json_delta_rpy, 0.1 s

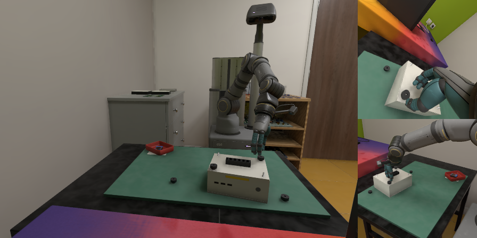R 556 77 782, 0 -1 -100, 87 -50 0, 32, tips 13 17 104, 20 61 105, 6 62 105. Base. Camera 1182 -65 1010, -96 -19 -21, -20 98 0

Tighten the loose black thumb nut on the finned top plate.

{}
